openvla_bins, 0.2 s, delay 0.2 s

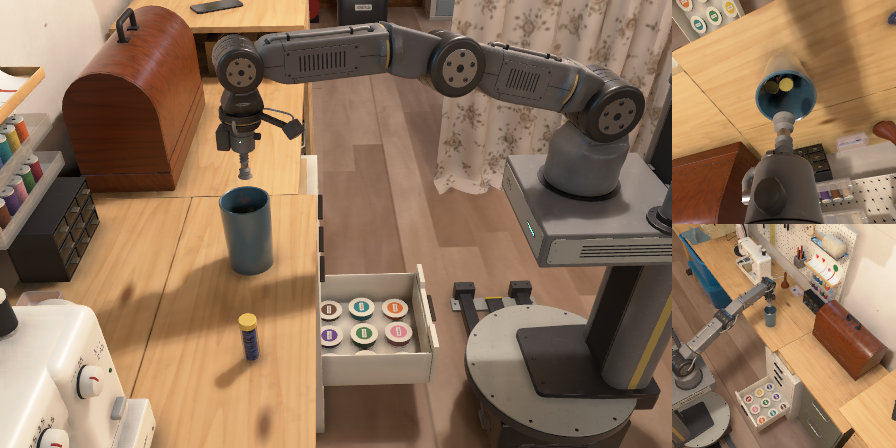R -156 -82 1003, -3 81 58, -8 58 -81, 40. Base. Camera 1470, -1 -80 -60

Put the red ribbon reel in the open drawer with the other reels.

133 114 118 128 127 130 255 128 128 128
